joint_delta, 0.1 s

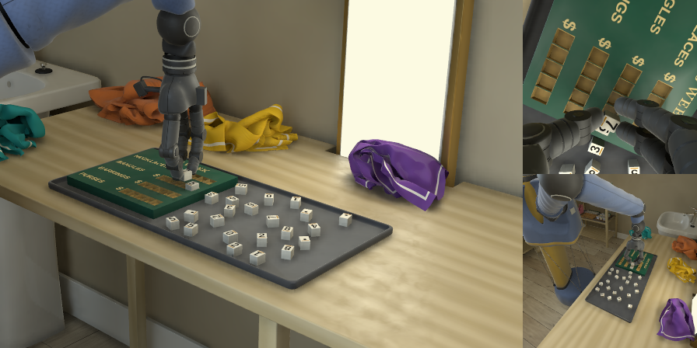R joints -45 129 36 122 -63 14 152, 634 -386 64, 0 0 -100, 100 -1 0, 12, tips 0 -18 177, 15 14 177, -15 18 179. Torso joints 577. Base. Camera -769 -947 629, 90 26 -36, 29 -96 2

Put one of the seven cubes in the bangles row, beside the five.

R501497499501502499497488t500503499i500500500m500496499 B500500500
